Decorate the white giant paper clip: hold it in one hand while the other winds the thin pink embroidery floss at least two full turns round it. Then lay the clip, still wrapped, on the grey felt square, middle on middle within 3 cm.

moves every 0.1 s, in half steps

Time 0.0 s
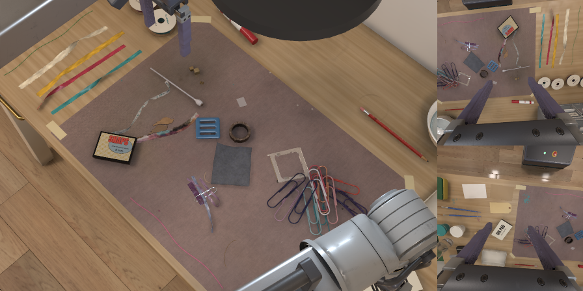C563 R553707299500600500429500571080e531644286 L482707407500600500429500570080e465644389

R498498499 L498498499
R499498504502506501500 L496498494498496499500
R499498513504514501500 L492498486497488497500
R499498523508528501500 L489498474496478494500
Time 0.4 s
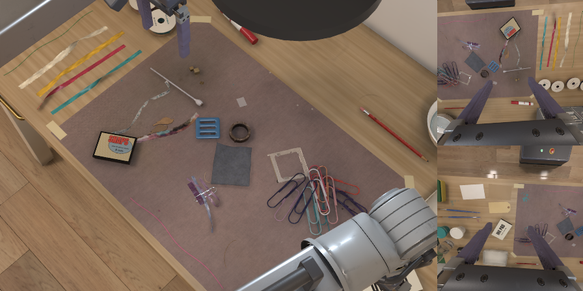C563 R553707300500600501434499575080e531644286 L481707406501600498425502566080e464644389

R499496534512540503500 L484496464494468493500
R499496540515548506500 L481496456490462492500
R501494546516554508460 L478496451488458493460
R501494548515558510500 L477494448488456493460
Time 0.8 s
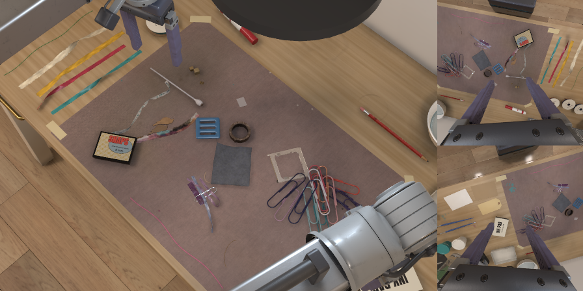C563 R553707308498599510458490590071e533644288 L478707398506600494412508548071e457644384

R501492548516558513500 L477494448488454493460
R501490548516558515500 L477494448486454492460
R501490548515558517500 L477492448485456494460
R501488548515556517500 L477492450484456496500
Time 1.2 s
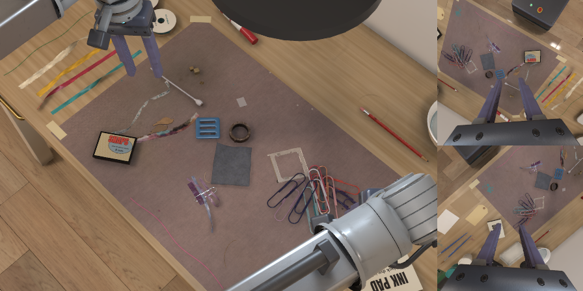C563 R554705319495597523504477597040e535644291 L473706387514598487402516513032e448644377

R500486545514556518500 L478490451483456495500
R500486545514556520500 L478490451483456495500
R501484546513556522500 L478490451482456497500
R502484544512554524500 L478490451481458499500
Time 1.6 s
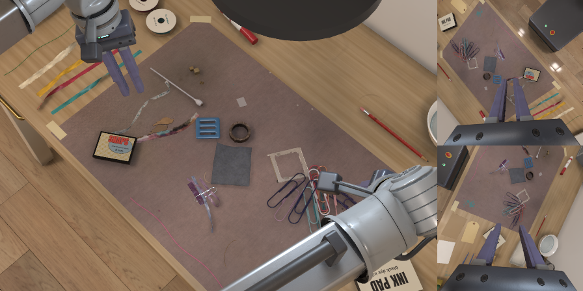C563 R554703328492593535544472585040e537644293 L469704377522596481404518480013e439644371

R502484544511554526500 L478488453481458499500
R502482544511554526500 L480488453481458499500
R500480543511552528500 L480486453479458498500
R501480541510552530500 L480486453478458500500
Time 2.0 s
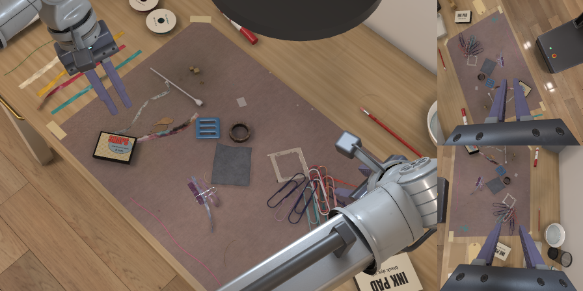C563 R555700337490589545576478561040e540644295 L465702368529592475414514451013e431644365

R503478542509552532500 L477486454478458500500
R502478539509550532500 L478486457478460500500
R501478537510544530500 L479486460478464500500
R501482530507536526500 L485488466482470502500
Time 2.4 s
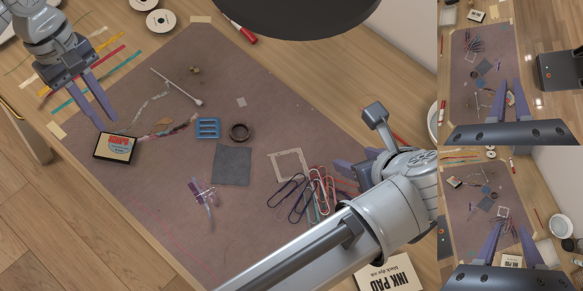C563 R556696344488583555595493531040e542644297 L461700359535589470430504429013e423644359

R502486522505528519500 L489490474487478501500
R501490513504518512500 L493492484491486501500
hold
hold
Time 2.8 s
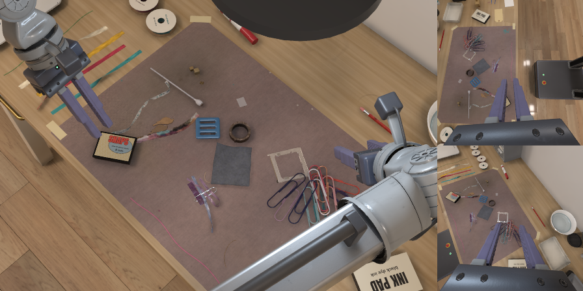C563 R556695347488581558598500521040e542644298 L460699357537587469437500423013e420644357

hold
L498498499
hold
R498500499 L498502499
R498508499e500510500 L500508500e500510500
R498520499e500522500 L500520500e500522500
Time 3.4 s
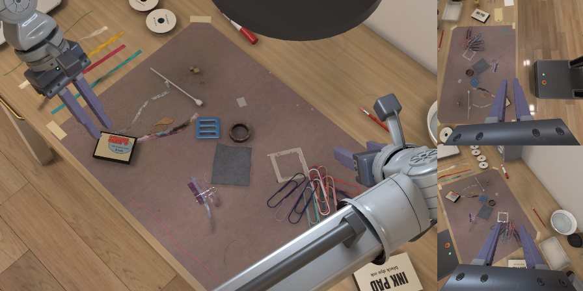C563 R556696347488581558598500521040e542645298 L460700357537587469436500423013e420645357

R500532500e502534501 L500532500e498534499
R500542500e501542503 L498542499e499542497
R500550500e500546504 L498550499e501546496
R498558499e499548508 L498558499e505548493
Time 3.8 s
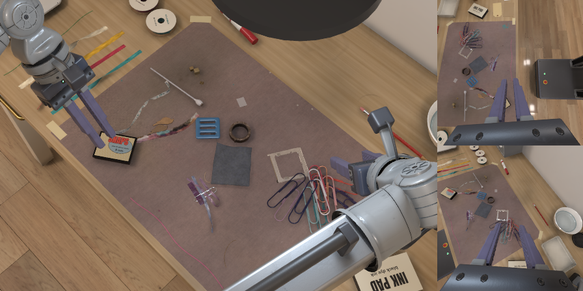C563 R556705347488581557598500521040e542653298 L460709357537588469436500423013e420653357

R498558499e499548508 L500558500e504548495
R498556499e500548504 L500558500e503548497
R500554500e501548503 L498554499e501548498
R498552499e502548501 L499554497e499548497
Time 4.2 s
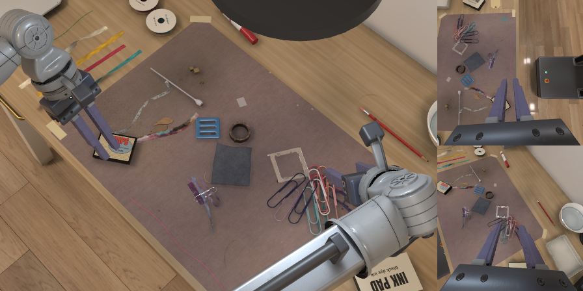C563 R556716347488582556598500521040e542663299 L460720357536588470436500423013e421663356

R498552499e500548500 L498552499e498548499
R499556497e499548502 L500556500e501548498
R500554500e501548503 L500556500e501548498
R500554500e501548503 L500554500e501548498
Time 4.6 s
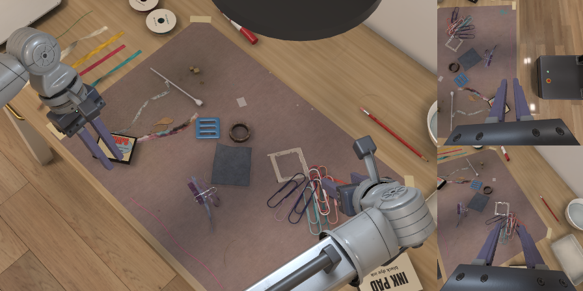C563 R556726347488582556598500521040e542673299 L460730357536588470436500423013e421673356

R500554500e501548503 L498556499e499548497
R498552499e500548500 L498554499e499548497
R498552499e500548500 L498554499e499548497
R498554499e500548500 L498556499e501548498
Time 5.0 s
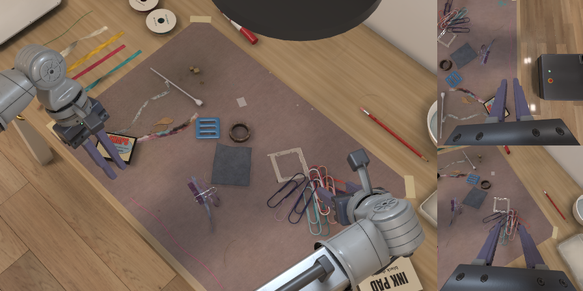C563 R556736347488582556598500521040e542683298 L460740357536588470436500423013e421683356

R500554500e501548503 L498554499e501548498
R500554500e502548501 L500554500e501548498
R500550500e503548499 L500552500e500548500
R499544497e502548494 L500546500e497548501
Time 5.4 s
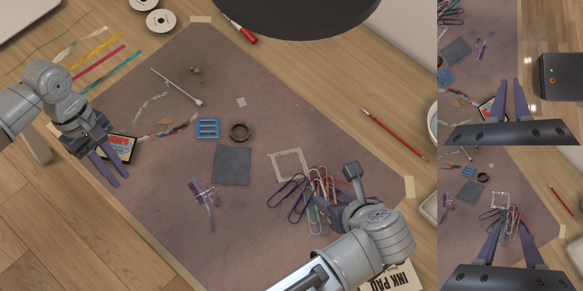C563 R556746347488582556598500521040e542693299 L460750357536588470436500423013e421693356

R499534497e500542494 L498534499e495542502
R498520499e501526496 L498520499e496526500
hold
hold
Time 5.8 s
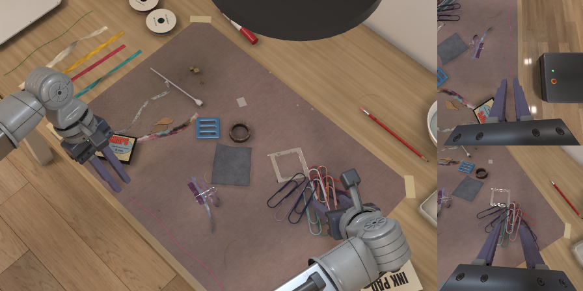C563 R556750347488581558598500521040e542699298 L460754357537587469436500423013e420699357

L500498500
R500498500 L501504498505500504500
L504512495509500510500
L514520486514500518500
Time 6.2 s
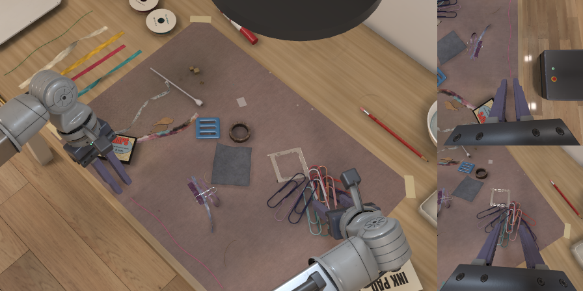C563 R556749347488581557598500521040e542699298 L460755356533590472436500423013e422699355

L521524478518500524500
L522526476523500528500
L518522481525500529500
L511516489525502529500
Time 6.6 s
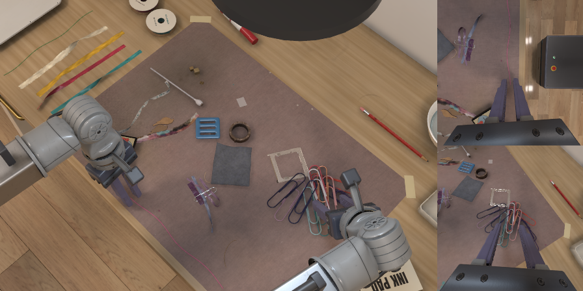C563 R556749347488581557598500521040e542699298 L465760352515598488436500423013e434699345

L504510495522502526500
L500504500517500522500
L498500499513500516500
L498500499
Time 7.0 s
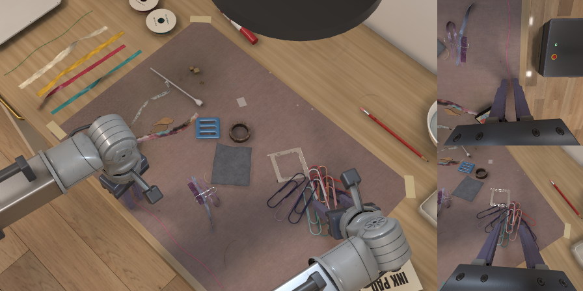C563 R556750347488581557598500521040e542699298 L465761352501600499436500423013e443699338

L498498499
hold
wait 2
R498500499 L500500500
R498506499e500508500 L498506499e501508498
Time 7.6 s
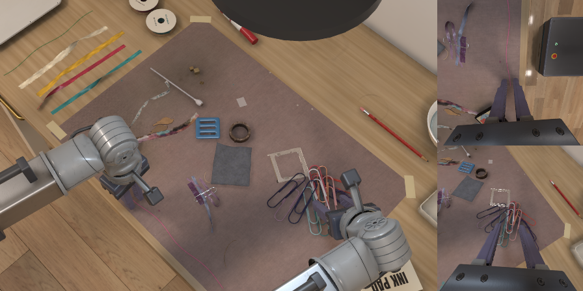C563 R556750347488581558598500521040e542699298 L465762352501600499436500423013e443699338

R498510499e500514500 L498512499e501514498
R500508500
R500498500 L500498500
hold
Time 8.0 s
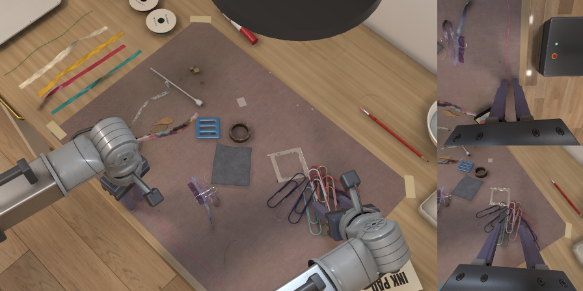C563 R556751347488581558598500521040e542700298 L465763352501600499436500423013e443700338

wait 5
L500500500
hold
hold
L500500500500500500497
hold
hold
R498500499
L498500499500500500497
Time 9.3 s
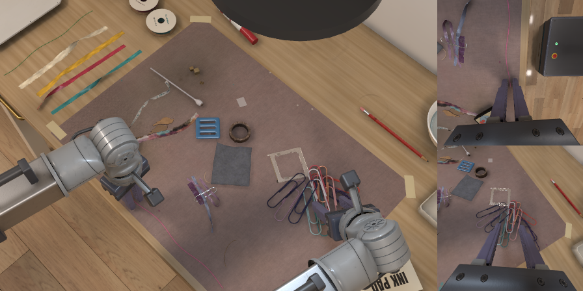C563 R556751347488581558598500521040e542700298 L465763352500600499436500423010e444700338

hold
L499500502500500500497
hold
L500500500500500500505
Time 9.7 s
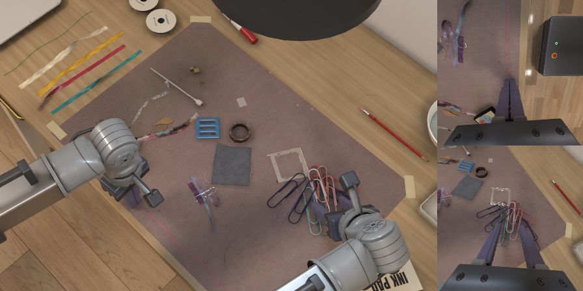C563 R556751347488581558598500521040e542700298 L464763351500600500436500423001e444700338

hold
hold
hold
hold
R500498500 L500498500
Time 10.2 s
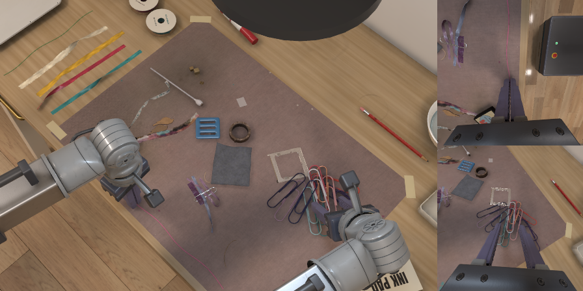C563 R556751347488581558598500521040e542700298 L465763351500600500436500423002e444700338

R500496500 L500496500
R499492502 L500492500
hold
hold
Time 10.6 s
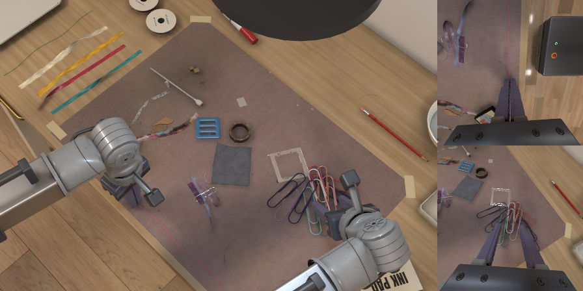C563 R556750347488581558598500521040e542699298 L465762351500600500436500423002e444699338

hold
L498498499500500500497
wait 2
L500498500500500500508
hold
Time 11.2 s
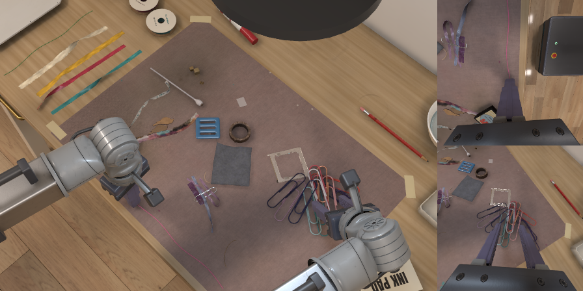C563 R556750347488581558598500521040e542699298 L465762351500600500436500423000e444699338

hold
hold
hold
hold
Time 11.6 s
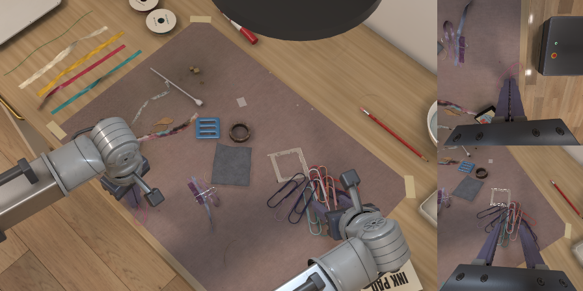C563 R556750347488581558598500521040e542699298 L465762351500600500436500423001e444699338

hold
hold
L497498501
hold
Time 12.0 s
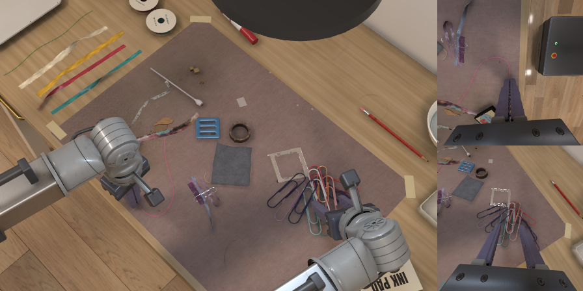C563 R556750347488581558598500521040e542699298 L465762351500600500436500423001e444699338

hold
hold
L499498497495500496500
L501496498490500492500
L500494500484500485500
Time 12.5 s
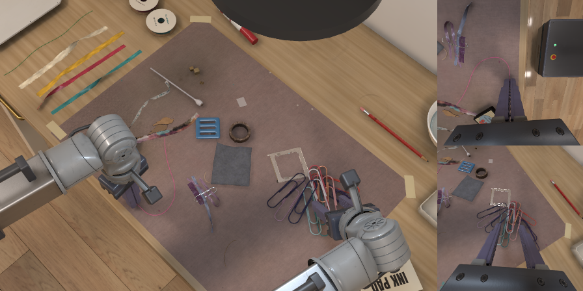C563 R556750347488581558598500521040e542699298 L464762351502600497436499423001e442699339

L503490499480500479500
L501486498475500475500
L503480497474500473500
L503474499474500473500
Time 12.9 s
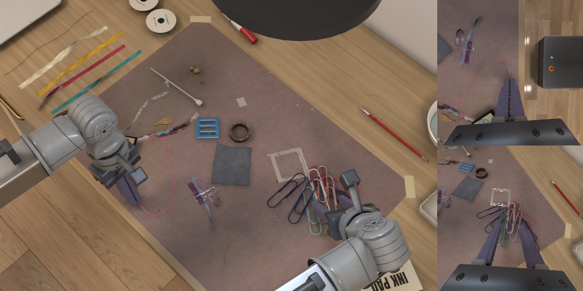C563 R556750347488581558598500521040e542699298 L465760351518597481436497424001e435699347

L503468499475500471500
L503464497475498471500
L503458497476498469500
L503454497478496470500
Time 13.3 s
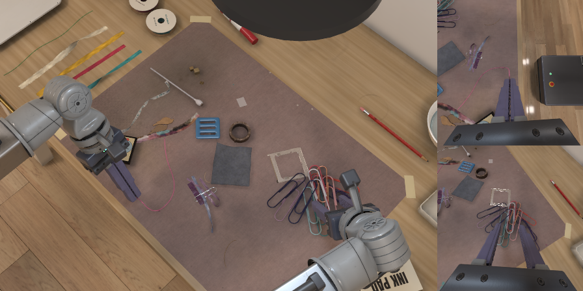C563 R556750347488581558598500521040e542699298 L466753351537586465436496424001e426699354

L505450498478496470500
L506446496478496470500
L508442497478494470500
L509438495474492473500
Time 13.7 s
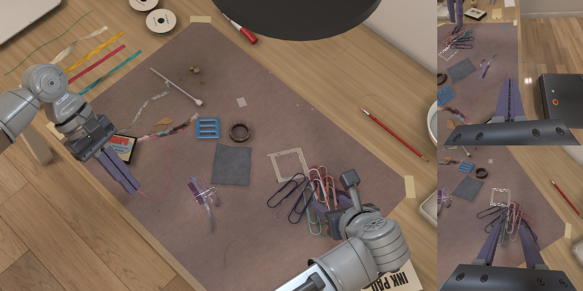C563 R556750347488581558598500521040e542699298 L467743350555570454438498422001e417699359

L514436492471492476500
L516434491469492479500
L519434490469492481500
L519434490467490485500
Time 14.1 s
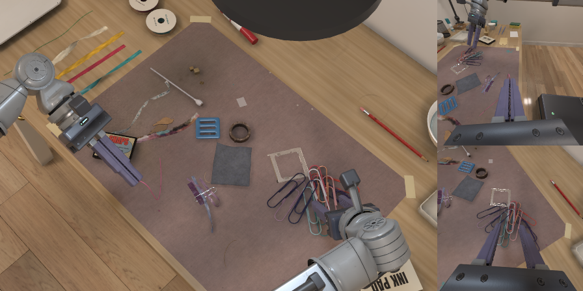C563 R556750347488581558598500521040e542699298 L470731349567550445441490420001e414699363

L519432490465490486500
L519432490465490486500
L519434490464492488500
L519434490463492490500
